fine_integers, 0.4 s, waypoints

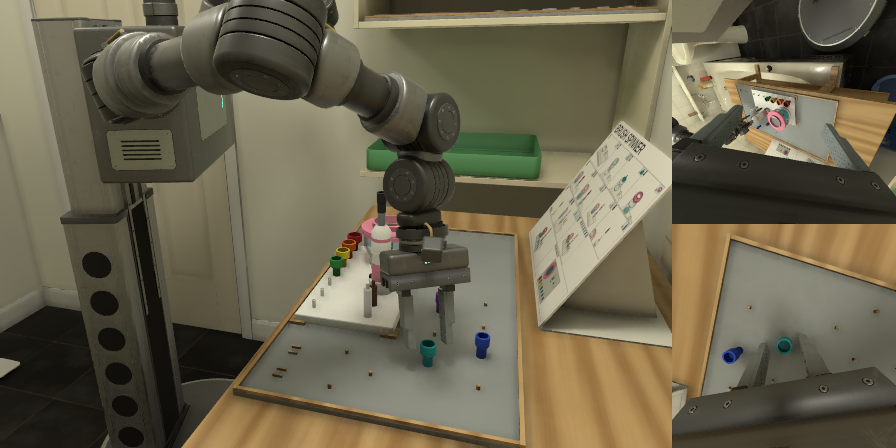R 521 -467 52, 6 -25 -97, -97 -24 0, 42. L 339 136 331, -6 -60 -80, 51 67 -53, 110. Base. Camera 420 -1072 440, -3 94 -35, 100 3 -2
52072,-46669,5225,23348,-18265,3086,4189,33945,13590,33131,7942,27644,-9378,11000,0,0,0

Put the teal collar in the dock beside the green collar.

52113,-46741,3764,23350,-18264,3087,4189,33983,13578,33110,7940,27650,-9377,11000,-3,0,-2
